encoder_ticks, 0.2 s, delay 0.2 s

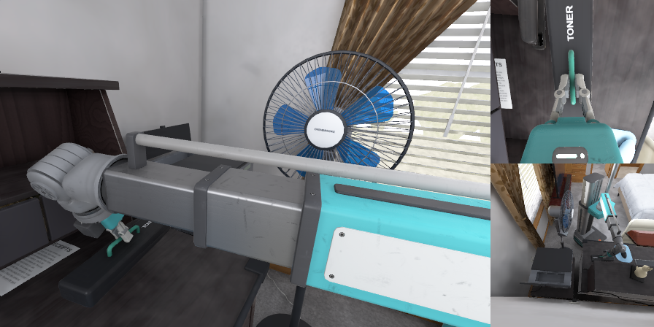R joints 40 93 113 -27 -90 89, 515 -512 123, -29 -34 -89, -77 64 1, 7. Torso joints 558. Camera 467 -45 437, -41 -86 -31, -91 41 7
2508,93,113,1742,1025,3062,7,558

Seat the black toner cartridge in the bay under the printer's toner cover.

2508,93,113,1741,1025,3062,0,606
